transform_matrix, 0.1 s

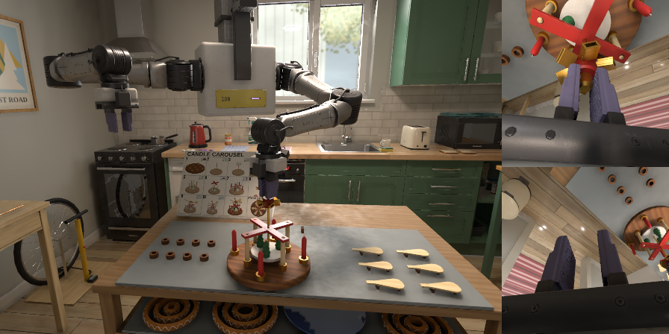R 340 -430 1287, 1 0 -100, -48 87 0, 28. L 489 -51 1098, 0 1 -100, 89 45 0, 15. Base. Camera 1216 -350 1360, -92 31 -23, 33 95 -1
right matrix: -0.875 -0.485 0.006 0.340 -0.485 0.875 0.004 -0.430 -0.007 0.000 -1.000 1.287; gripper: 0.028
left matrix: -0.449 0.894 0.000 0.489 0.894 0.449 0.007 -0.051 0.006 0.003 -1.000 1.098; gripper: 0.015
base: 0.000 0.000 0.000

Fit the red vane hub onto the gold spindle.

left matrix: -0.448 0.894 0.000 0.489 0.894 0.448 0.006 -0.052 0.006 0.003 -1.000 1.093; gripper: 0.008
